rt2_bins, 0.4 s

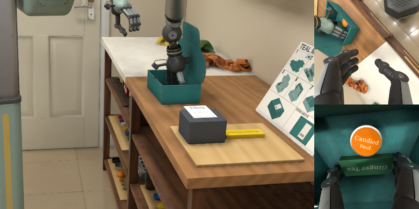R 569 -72 903, 20 -3 -98, 18 98 1, 126, tips 0 -75 145, 23 74 146, 0 73 147, -23 74 147. L 476 252 1087, 23 -45 -86, -39 77 -50, 40, tips 0 30 145, 23 -28 146, 0 -28 147, -23 -28 146. Base. Camera -364 -1796 1489, 41 85 -32, 91 -42 5

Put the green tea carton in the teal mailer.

0 125 128 162 128 128 128 0 128 128 128 128 128 128 128 128 128 128 128 128 128 128 128 128 128 128 174 128 128 128 128 128 128 128 128 128 128 128 128 128 128 128
